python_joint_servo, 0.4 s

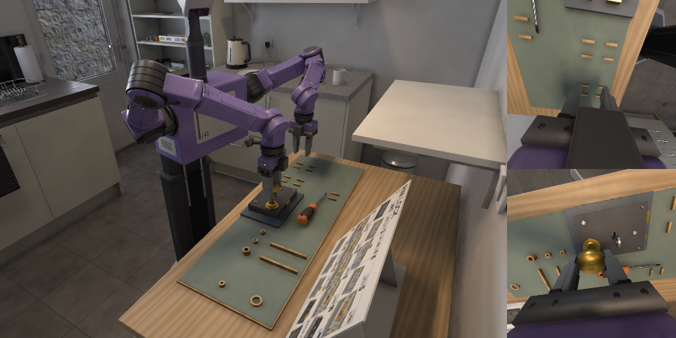R joints 134 20 49 108 -32 -72 70, 443 -67 119, 0 0 -100, -21 98 0, 47. L joints 131 62 55 135 -47 -95 12, 364 203 117, 0 0 -100, -99 -14 0, 37. Torso joints 735. Base. Camera 983 -720 679, -59 63 -50, 74 67 -3
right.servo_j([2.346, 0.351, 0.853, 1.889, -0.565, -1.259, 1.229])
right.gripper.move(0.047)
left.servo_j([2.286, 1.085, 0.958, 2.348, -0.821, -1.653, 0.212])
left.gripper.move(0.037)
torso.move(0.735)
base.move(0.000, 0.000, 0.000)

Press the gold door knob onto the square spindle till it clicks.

right.servo_j([2.318, 0.336, 0.834, 1.892, -0.605, -1.212, 1.226])
right.gripper.move(0.037)
